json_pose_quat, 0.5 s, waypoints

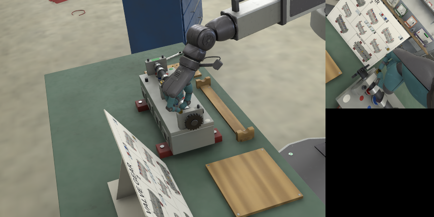R 767 183 150, 1 0 -100, 95 32 0, 0, tips 13 37 105, 20 58 104, 7 32 70, -8 28 65, -17 31 57. Base. Camera 1052 1185 850, -19 -81 -55, -95 30 -12
{"arm": {"position": [0.767, 0.183, 0.150], "rotation": [0.004, 0.583, 0.813, 0.000], "gripper": 0.000, "thumb": [0.013, 0.037, 0.105], "index": [0.020, 0.058, 0.104], "middle": [0.007, 0.032, 0.070], "ring": [-0.008, 0.028, 0.065], "little": [-0.017, 0.031, 0.057]}, "base": [0.000, 0.000, 0.000]}

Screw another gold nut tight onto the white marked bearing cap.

{"arm": {"position": [0.760, 0.162, 0.173], "rotation": [0.002, 0.596, 0.803, -0.001], "gripper": 0.006, "thumb": [0.016, 0.029, 0.105], "index": [0.018, 0.067, 0.105], "middle": [0.007, 0.034, 0.082], "ring": [-0.008, 0.030, 0.074], "little": [-0.017, 0.031, 0.063]}}
